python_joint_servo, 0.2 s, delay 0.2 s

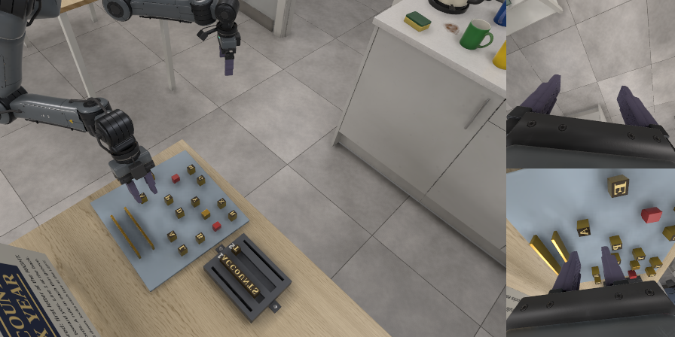R joints -28 -6 31 131 27 -87 7, 228 -491 75, 17 -31 -94, 89 46 1, 36. L joints 27 -12 -22 72 1 -102 23, 544 18 74, 0 0 -100, 0 100 0, 94. Torso joints 527. Base. Camera 329 -1063 932, 19 56 -80, 97 -23 7
right.servo_j([-0.483, -0.102, 0.546, 2.292, 0.473, -1.515, 0.117])
right.gripper.move(0.036)
left.servo_j([0.478, -0.204, -0.380, 1.260, 0.023, -1.777, 0.407])
left.gripper.move(0.094)
torso.move(0.527)
base.move(0.000, 0.000, 0.000)

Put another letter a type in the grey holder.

right.servo_j([-0.524, -0.132, 0.521, 2.289, 0.475, -1.470, 0.129])
left.servo_j([0.478, -0.202, -0.381, 1.262, 0.023, -1.777, 0.407])
